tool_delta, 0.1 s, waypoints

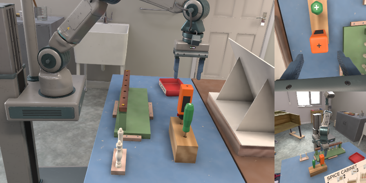R 194 303 842, 1 100 0, -100 1 1, 70. Base. Camera 563, 2 41 91, 100 -5 0

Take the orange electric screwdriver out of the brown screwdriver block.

R512501518500499499500 B500500500
